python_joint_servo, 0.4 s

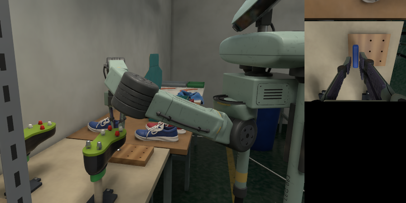R joints -25 112 76 108 65 96 25, 596 -244 121, 0 0 -100, -93 37 -1, 21. Torso joints 576. Camera 568 680 420, -12 -97 -21, -99 12 0
arm.servo_j([-0.440, 1.952, 1.330, 1.878, 1.138, 1.668, 0.444])
arm.gripper.move(0.021)
torso.move(0.576)

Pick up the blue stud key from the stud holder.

arm.servo_j([-0.442, 1.943, 1.340, 1.893, 1.150, 1.655, 0.437])
arm.gripper.move(0.029)
